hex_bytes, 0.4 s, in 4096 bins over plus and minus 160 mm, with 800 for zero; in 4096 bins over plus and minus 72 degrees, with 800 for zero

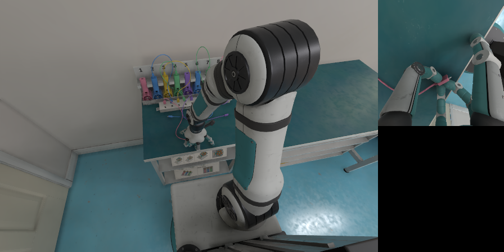R 32 743 396, 0 100 4, -37 3 -93, 7, tips 0 -11 132, 91 -29 145, 7 10 132, -6 9 133, -95 -31 143. Base. Head -10 56. Camera 756, 0 83 56, 100 0 0

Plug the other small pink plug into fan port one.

8D76FC8868567FC745FFF800800800800800800800800800800800800800800800800800800800800
